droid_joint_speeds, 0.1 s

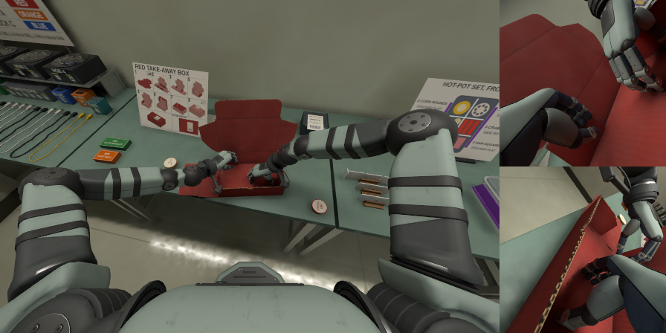R joints 112 20 41 99 15 -13 -85, 475 -48 838, -1 -11 -99, 21 97 -11, 67, tips 13 0 104, 17 81 105, 4 78 105, -11 79 102. L joints 89 46 57 110 -12 24 -93, 546 72 870, 39 -31 -87, -68 54 -50, 13, tips 13 -26 104, 18 -52 105, 3 -52 105, -10 -50 102. Torso joints 708. Base. Head 0 54. Camera 123 0 1432, 59 0 -81, 0 -100 0

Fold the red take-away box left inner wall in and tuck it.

[0.00, 0.00, 0.00, 0.01, 0.00, 0.01, 0.00, 0.10, 0.000, 0.000, 0.000, 0.000, 0.000, 0.000, 0.000, 0.000, 0.000, 0.000, 0.000, 0.000, 0.00, 0.00, 0.00, 0.01, 0.00, 0.01, 0.00, 0.83, 0.000, 0.000, 0.000, 0.000, 0.000, 0.000, 0.000, 0.000, 0.000, 0.000, 0.000, 0.000, 0.000, 0.000, 0.000, 0.00, 0.00, 0.00]
